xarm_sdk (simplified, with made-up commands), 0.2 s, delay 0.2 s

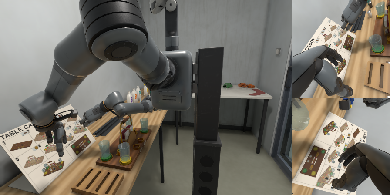R 515 78 201, 69 -41 -59, 47 88 -6, 48, tips 17 15 123, 26 79 124, 6 79 125, -13 40 67. L 438 349 229, 0 0 -100, -71 71 0, 72, tips 17 -2 123, 28 -90 125, 6 -91 124, -13 -40 66. Base. Camera -45 722 545, 30 -91 -27, -95 -29 -6
right.set_servo_cartesian([515.0, 77.8, 201.1, -174.2, 53.4, 156.3])
right.set_gripper_position(422)
right.move_thumb(16.9, 14.9, 123.4)
right.move_index(26.5, 79.0, 124.5)
right.move_middle(5.6, 79.0, 124.6)
right.move_ring(-13.1, 40.2, 67.0)
left.set_servo_cartesian([438.4, 348.9, 229.0, 179.9, -0.2, -135.1])
left.set_gripper_position(638)
left.move_thumb(16.6, -2.2, 123.5)
left.move_index(27.5, -90.4, 124.9)
left.move_middle(5.6, -91.1, 124.5)
left.move_ring(-13.1, -40.2, 66.5)
base.move(0.0, 0.0, 0.0)

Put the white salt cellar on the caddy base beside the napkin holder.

right.set_servo_cartesian([579.1, 10.8, 203.5, -174.6, 38.5, 160.5])
right.set_gripper_position(426)
right.move_thumb(16.8, 14.6, 123.5)
right.move_index(26.4, 79.3, 124.4)
right.move_middle(5.6, 79.2, 124.7)
right.move_ring(-13.1, 40.2, 67.2)
left.set_servo_cartesian([438.7, 348.4, 229.2, 179.8, -0.2, -135.2])
left.set_gripper_position(643)
left.move_thumb(16.7, -1.7, 123.4)
left.move_index(27.8, -90.5, 124.9)
left.move_middle(5.6, -91.9, 124.1)
left.move_ring(-13.3, -40.2, 66.6)
